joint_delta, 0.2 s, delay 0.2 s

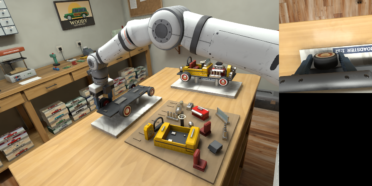R joints 0 65 47 0 58 0, 836 2 80, 18 0 -98, 0 -100 0, 68. Torso joints 543. Camera 213 403 451, 62 -66 -43, -77 -62 -15

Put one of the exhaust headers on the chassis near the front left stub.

R508428551508525449500
